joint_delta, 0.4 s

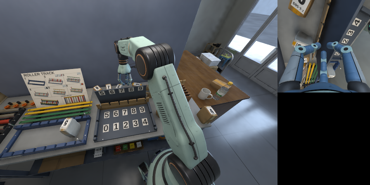R joints 3 35 65 4 84 -150, 549 -16 1055, -20 8 -98, -81 55 21, 20, tips 0 -18 147, 16 9 147, -16 9 147. Torso joints 279. Base. Head -30 47. Camera 41 170 1528, 58 -34 -74, -51 -86 0

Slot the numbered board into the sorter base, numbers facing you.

R501541532505442383499t500499500i501500500m499500500 B500500500 E500500
